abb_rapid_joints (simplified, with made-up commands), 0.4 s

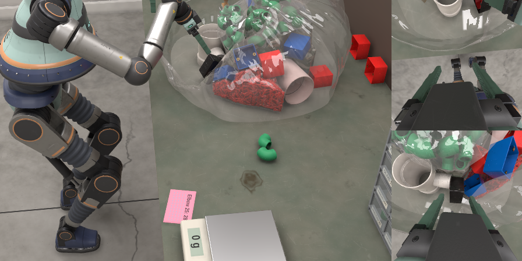R joints 54 11 -51 96 31 -98 45, 533 -24 163, 48 12 -87, 20 -98 -2, 63. L joints 97 36 -78 114 -77 102 -100, 365 116 266, -1 -1 -100, 0 -100 1, 80. Torso joints 287. Camera 319 -1675 1130, 8 77 -63, 99 -12 -1
T_ROB_R: MoveAbsJ [54.2,10.8,-51.1,96.4,30.9,-97.9,44.6], v10, fine, tool0;
T_ROB_R: g_MoveTo 63.1;
T_ROB_L: MoveAbsJ [97.2,35.6,-78.0,113.5,-77.4,102.0,-100.1], v10, fine, tool0;
T_ROB_L: g_MoveTo 80.0;
Set_torso [287.2];

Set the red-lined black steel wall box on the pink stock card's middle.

T_ROB_R: MoveAbsJ [54.0,9.6,-51.7,91.5,30.7,-95.1,43.1], v60, fine, tool0;
